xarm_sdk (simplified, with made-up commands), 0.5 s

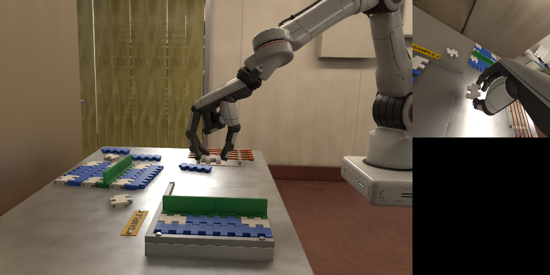R 629 276 96, 1 -1 -100, 96 -27 1, 37, tips 20 35 176, 35 99 179, 8 88 176, -14 61 79, -31 59 72. Base. Camera 605 1213 315, 4 -98 -19, -100 -5 2
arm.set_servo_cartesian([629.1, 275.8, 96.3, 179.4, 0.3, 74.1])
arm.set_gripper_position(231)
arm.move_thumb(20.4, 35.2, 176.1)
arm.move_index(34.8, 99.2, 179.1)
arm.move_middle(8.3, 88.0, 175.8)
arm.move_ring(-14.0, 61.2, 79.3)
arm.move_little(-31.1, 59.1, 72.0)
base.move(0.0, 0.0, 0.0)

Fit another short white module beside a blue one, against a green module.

arm.set_servo_cartesian([556.9, 404.4, 86.6, 179.9, 0.1, 74.9])
arm.set_gripper_position(138)
arm.move_thumb(24.4, 47.2, 174.1)
arm.move_index(31.8, 85.2, 176.1)
arm.move_middle(8.2, 87.9, 175.8)
arm.move_ring(-14.2, 61.6, 78.9)
arm.move_little(-30.5, 59.1, 72.0)
base.move(-0.1, -0.1, 0.0)
